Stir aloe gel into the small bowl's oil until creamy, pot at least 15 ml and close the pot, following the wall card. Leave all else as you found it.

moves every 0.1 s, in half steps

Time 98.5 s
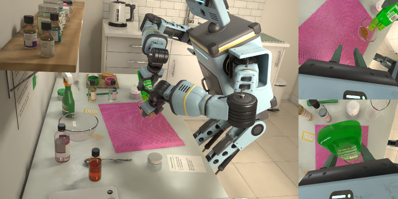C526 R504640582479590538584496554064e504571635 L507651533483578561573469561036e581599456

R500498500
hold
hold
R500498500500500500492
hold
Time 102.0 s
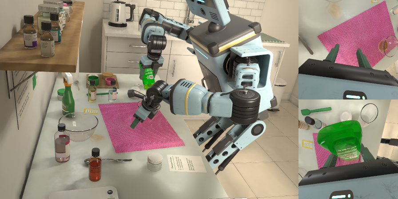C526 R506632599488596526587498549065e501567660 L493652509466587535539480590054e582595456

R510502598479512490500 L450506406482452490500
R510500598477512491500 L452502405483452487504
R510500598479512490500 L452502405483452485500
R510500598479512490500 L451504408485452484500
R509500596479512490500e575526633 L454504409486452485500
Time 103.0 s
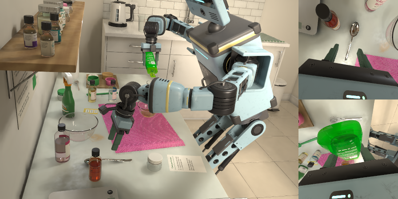C526 R510633653506599485596499529065e540583731 L475654471476597492472500596058e565593463

R506496598478512495500
R507502597477514493500
R508514594475514494500
R506528588473512496500
R505548575475512497500
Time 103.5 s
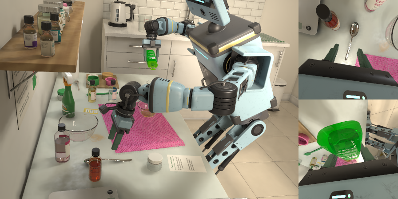C526 R512636679507592461598500518065e573592742 L475654471475597493472500596058e565593463

R505568563475514497500
R503582550476514499500e545514500 Le498500501
R501588539477512498500e528514499
R501586535478510500500
R500584531481510500500
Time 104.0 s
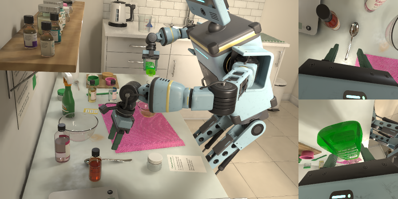C526 R512658692504580440600500506065e583595742 L474654471475597493472500596058e565593463

R501578521488508500500
R501568509
R499544503
R500522500500500500500
R501512502
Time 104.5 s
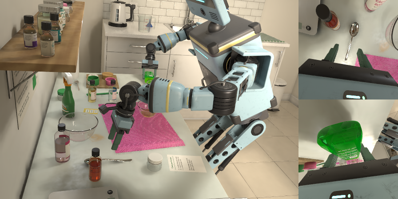C526 R512673695501577436600500503065e579595742 L474654471475597493472500596058e565593463

R500510500
hold
hold
hold
R502500499500500500528
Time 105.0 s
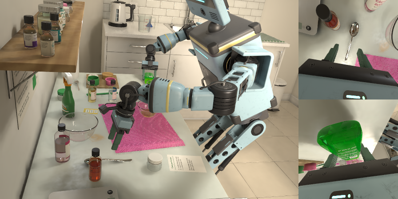C526 R512675695502576436600500503065e578595742 L474654471475597493472500596058e565593463

hold
hold
hold
hold
hold
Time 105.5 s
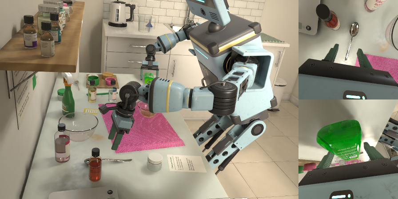C526 R512675695502576436600500503093e578595742 L475654471475597493472500596058e565593463

R498482501
R498448501
R500420500
R502406499
R500424500
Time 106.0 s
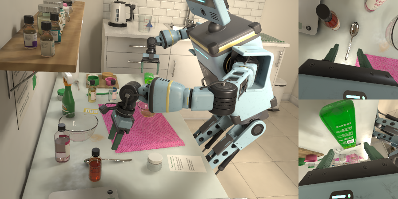C526 R512659695501577436600500502093e584594742 L475654471475597493472500596058e565593463

R500464500
hold
hold
L500504500500500500490
L506528506499500503500
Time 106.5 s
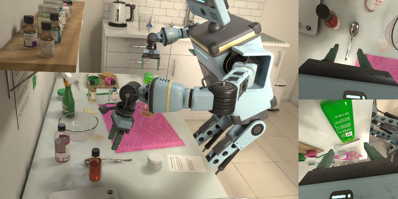C526 R512655695502576436600500503093e586594742 L475654471475597493472500596057e565593463

L510554512498502508478
L514566515496504509500
L514564515498504508495
L510556512500502507500
L508548509499502506500
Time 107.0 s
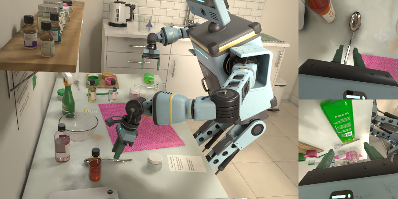C526 R512655695502576436600500503093e586594742 L478670474468594492474500597030e569600462

L503538505
L501526502
L500516500
hold
L500504500
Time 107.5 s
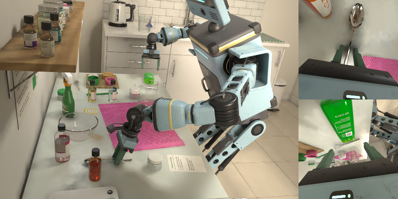C526 R512655695502576436600500503093e586594742 L478676475467594491475500597030e569603462

hold
L500502500
L500502500500500500470
hold
hold
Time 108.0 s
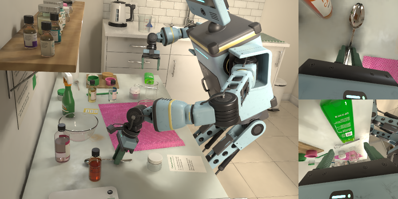C526 R512655695502576436600500503093e586594742 L478677475467594491475500597012e569603462

hold
hold
L500504500
hold
hold
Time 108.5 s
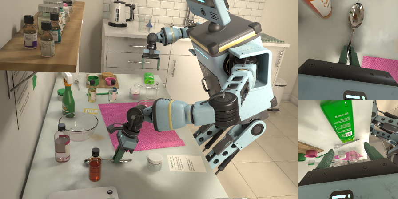C526 R512655695502576436600500503093e586594742 L478677475467594491475500597008e569603462

hold
hold
L501468502
L503430505501500497500
L507406515504500491500
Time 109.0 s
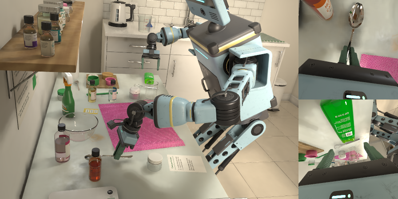C526 R512655695502576436600500503093e586594742 L478670475468594491475500597008e570600461

L514402526504502483500
L518400536503504479500e486454504
L521402541504506476500e478452509
L526406552506506475500
L532416565506504472500
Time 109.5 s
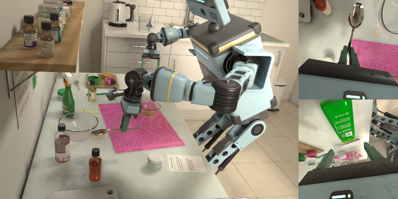C526 R512655695502576436600500503093e586594742 L484643485486599497478500598008e566589463

L537440581506504472500
L543462594505504471500
L546482599504504473500e462488526
Re502498499 L547492603504504476500e463492528
L549498604503504475500e461500532
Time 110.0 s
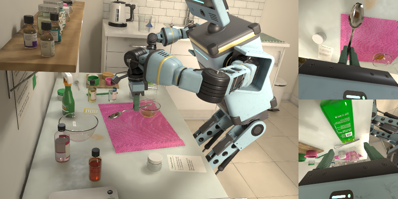C526 R513655695502576436600500503093e586595742 L495634511511599501482501598008e556585469

L547498603504504476500e459498536
L547504603504504473500e456502542
L545496604506504475500
L547496603504504476500
L548500602504504476500
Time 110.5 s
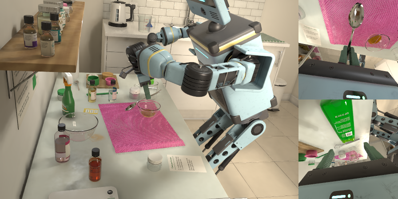C526 R512655695502576436600500503093e585593742 L508633539534594504486501599008e544586481

L545496601504504476500
L543496594505504478500
L526498559503502486500
hold
L500500500
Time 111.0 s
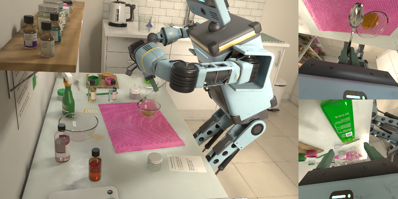C526 R512655695502576436600500503093e585593742 L516633559548588505489501599008e536589492

hold
L503500505502500499500e498494501
L520498539501502490500e484498527
L541496576502504480500e472510553
L548496595502504477500e469516567
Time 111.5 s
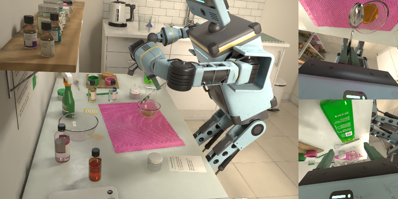C526 R512655695501576436600500503093e586594742 L521632567554584505490501599008e532589498

L545502590503504479500e472522568
L530532554503502486500e485532540
L512562519e497538514
L497568499e503534501
L490558499
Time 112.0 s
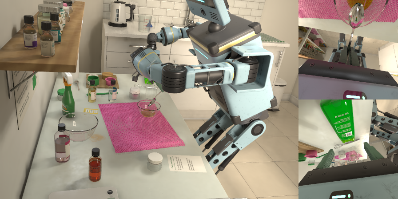C526 R512655695502576436600500503093e586594742 L527643579563578506492500600008e529597507

L487544499
L489532498
L501516490
L511504484
L522500491
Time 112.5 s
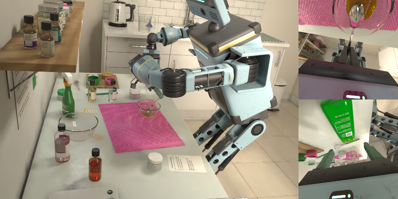C526 R512655695502576436600500503093e586594742 L526650578562578506492500600008e530601506

L527500504
L518500521
L504498533
L483498530
L466498517
